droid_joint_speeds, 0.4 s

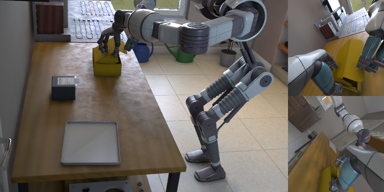R joints 129 61 -114 132 35 -18 26, 617 -56 894, 46 25 -85, 19 91 37, 60, tips 22 18 153, 30 98 154, 6 98 154. L joints 123 42 -95 107 82 -49 13, 735 16 899, -1 0 -100, -57 82 0, 58, tips 21 -18 153, 30 -97 154, 6 -98 154. Torso joints 353. Base. Camera 1028 1817 1633, -24 -85 -48, -97 22 9

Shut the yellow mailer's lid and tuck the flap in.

[-0.03, -0.01, 0.01, -0.02, -0.02, 0.01, 0.00, 0.50, 0.000, 0.000, 0.000, 0.000, 0.000, 0.000, 0.000, 0.000, 0.000, 0.00, 0.00, 0.00, 0.00, 0.00, 0.00, 0.00, 0.50, 0.000, 0.000, 0.000, -0.001, -0.002, 0.002, 0.000, 0.000, 0.000, 0.000, 0.000, 0.000, 0.000]
